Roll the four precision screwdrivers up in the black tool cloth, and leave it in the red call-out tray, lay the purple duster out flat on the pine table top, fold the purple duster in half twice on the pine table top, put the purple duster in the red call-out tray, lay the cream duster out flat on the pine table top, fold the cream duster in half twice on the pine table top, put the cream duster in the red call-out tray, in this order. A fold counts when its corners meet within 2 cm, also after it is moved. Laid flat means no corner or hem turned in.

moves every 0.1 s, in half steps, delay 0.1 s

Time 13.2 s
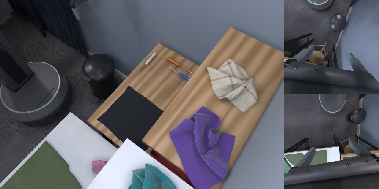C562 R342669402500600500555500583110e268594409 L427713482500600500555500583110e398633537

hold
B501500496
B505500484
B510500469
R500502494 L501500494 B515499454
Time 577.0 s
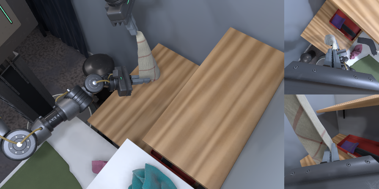C562 R503704375594524523524500403002e399686306 L492649385530595493478500402003e450572448

R481486470484498513500 L513506499500516498500
R475482461479498517500 L516508500500522498500
R475484461479500517500 L517508498500522498500
R475482461479500517500 L516508500500522498500
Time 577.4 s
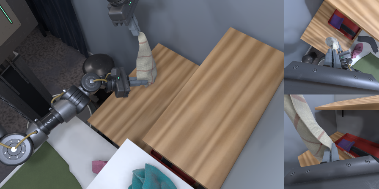C562 R499701370591535521525492404002e398680298 L495650385530595491467501406003e452573450

R476482463479498517500 L516508500499520498500e517516515
R477482461479498517500 L518506501499520496500e523522516
R476484463479500517500 L518506501501520496500e519520513
R476484463479500517500 L518508501500520498500
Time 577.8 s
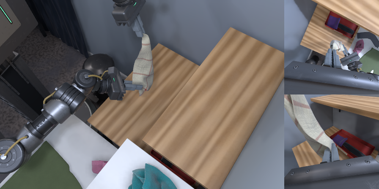C562 R495698363587546516527482405002e399676295 L498651385530594487456502410003e455575452

R476484463479500517500 L517508498500520498500
R476482463479500517500 L515508498500522498500
R478480465479498517500 L515510498500522498500
R485478471479496519500 L517512498499518498500
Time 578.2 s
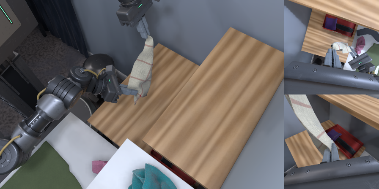C562 R490694354581559508530471409002e402666294 L502653385529594482441503419003e458579454

R489474477479492519500e528426513 L517514496499514496500
R493472480479492519500e526412511 L517514496499514496500
R493470480479490519500e521404505 L516516494499514496500
R493470480480490522500e518404511 L516516494499514496500e519524507
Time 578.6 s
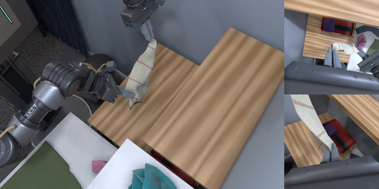C562 R488689349572569502539462416002e407650296 L506656384529593479433504426003e460581455

R493468480480490522500e515408516 L516518494499514496500e521528507
R494468482481492520500e510412519 L518516494497514497500
R494470482481492520500e505416520 L518518494497514497500
R492468482481490520500e504418524 L518516494499514496500
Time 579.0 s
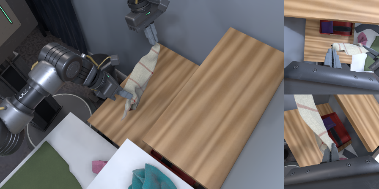C562 R486683345562579497550457425002e409632299 L509660383529592475426505433003e463586456

R493468480479490519500e503420530 L516516494499514496500
R493468480479490519500e502426533 L516516494499514496500
R493468480481490520500e501430537 L516518494499514498500
R494468482481490520500e500434541 L518518494499514498500
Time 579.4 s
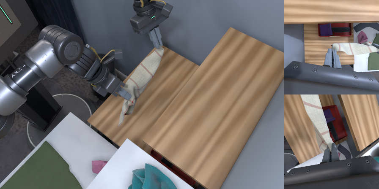C562 R485677341551585489561455435002e410616306 L513663381529591471420507440003e465589456

R496470483481492518500e500440541 L517516496499512496500e514522503
R497480489e499460529 L511510497
R497492495495498503500e499484510 L502504499
hold
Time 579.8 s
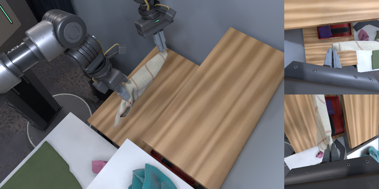C562 R484672338543588482568455442002e409608311 L516666381529591469416508446003e467592457

L497498497500502500500
R499500498500500500500
hold
hold
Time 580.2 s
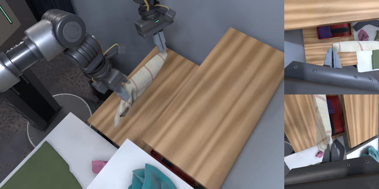C562 R484672337543588482568455443002e409608311 L515666380529591469416508446003e467592457

hold
R500498500
hold
hold
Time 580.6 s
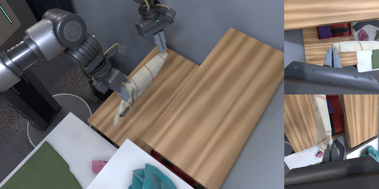C562 R484672338543588482568455443002e410608311 L515666380529591469416508446003e467592457

hold
hold
hold
R504512507509504490500 L492488500500492502500
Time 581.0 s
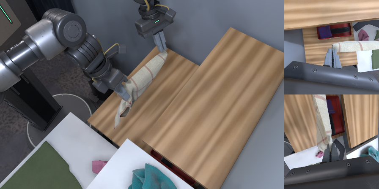C562 R484672338543588482568455443002e410608311 L515666380529591469416508446003e467592457

R509526515518508480500e491524461 L484476498500484506500
R510534519523510475500 L478468497500482506500
R508530517525510475500 L477470494502482507500
R510530519525510475500 L478470497500482506500
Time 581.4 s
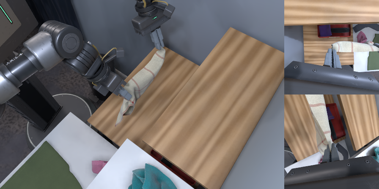C562 R486677341555583490557454432002e408614303 L512661380528592472423505437003e465588455

R511530521525510475500 L480470499500480506500
R511532521523510475500 L479472501500480506500
R511530521523512475500 L480472499500480508500
R509530521525512475500 L478470497500482508500
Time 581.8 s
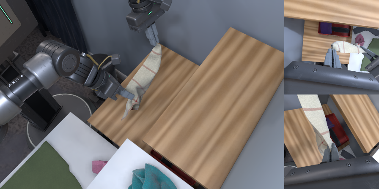C562 R488684345568573498544457421002e407625296 L508655380528593476432501427003e462585453

R512526519525510475500 L479472495502482507500
R511524521526506478500 L477476494503480505500
R513520524528502480500 L477478494501478502500
R512516526530502481500 L475478494500478502500
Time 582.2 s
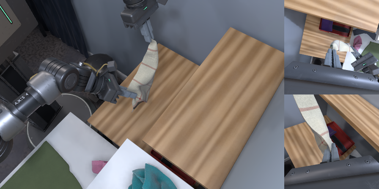C562 R491689350579561507534467412002e404637291 L503650379527594481443500418003e459581449

R512514526529502483500 L475478494501478502500
R514514528529500483500 L473480493501478502500
R514516526529500483500 L473480493502478500500
R513516524529500483500 L473480493502480500500e474476479
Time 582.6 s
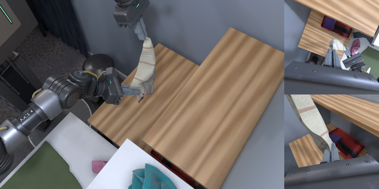C562 R493691354585550516530480407002e402647288 L498646377528595485455499411003e457579446

R512514526529500483500 L475480494501480502500e467470477
R514512526530502481500 L475480494501478502500e469474478
R513512524527502482500 L475482494501478502500
R508508517517500488500 L484488496
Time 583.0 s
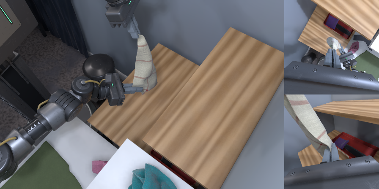C562 R496695360591534525527498404002e398663287 L492642376529595491470500405003e450573440

hold
hold
hold
hold
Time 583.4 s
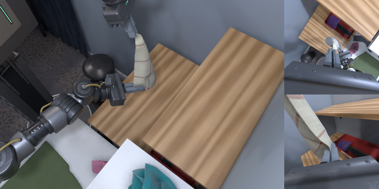C562 R497695361591531526528500404002e398665288 L492641376529595492472500404003e450573440

L498500500498498500500
hold
R500498500 L500500500500500500500
R500498500
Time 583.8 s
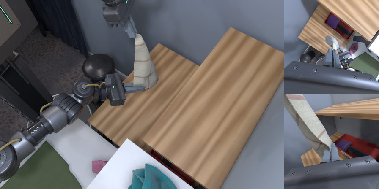C562 R497695361591531526528500404002e398664287 L492641376529595491472500404003e450573440

hold
hold
hold
hold
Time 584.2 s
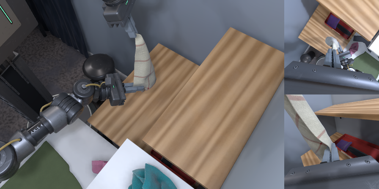C562 R497695361591531526528500404002e398664287 L492641376529595491472500404003e450573440

hold
hold
hold
hold
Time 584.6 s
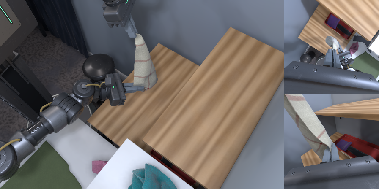C562 R497695361591531526528500404002e398664287 L492641376529595491472500404003e450573440

hold
hold
hold
hold
hold
